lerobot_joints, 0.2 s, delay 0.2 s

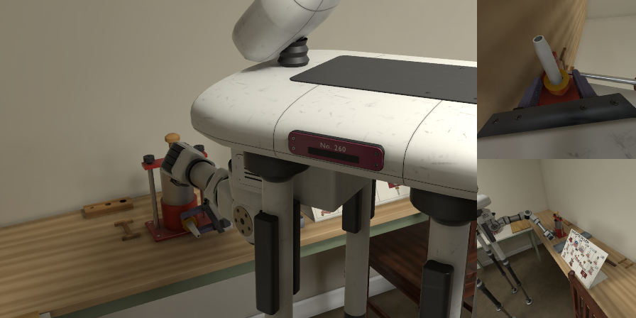R joints 18 91 129 84 131 104 117, 741 -320 52, 81 46 -36, 21 35 91, 60. Torso joints 669. Base. Camera -330 824 894, 56 -74 -38, -81 -59 -5
{"j1.pos": 18.0, "j2.pos": 91.4, "j3.pos": 129.1, "j4.pos": 84.4, "j5.pos": 131.5, "j6.pos": 103.6, "j7.pos": 116.6, "grip.pos": 54, "t1.pos": 669.0, "forward.pos": 0.0, "left.pos": 0.0, "turn_left.pos": 0.0}

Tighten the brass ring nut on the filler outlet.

{"j1.pos": -3.1, "j2.pos": 93.2, "j3.pos": 113.5, "j4.pos": 98.9, "j5.pos": 127.3, "j6.pos": 80.4, "j7.pos": 110.9, "grip.pos": 54, "t1.pos": 666.5, "forward.pos": 0.0, "left.pos": 0.0, "turn_left.pos": 0.0}
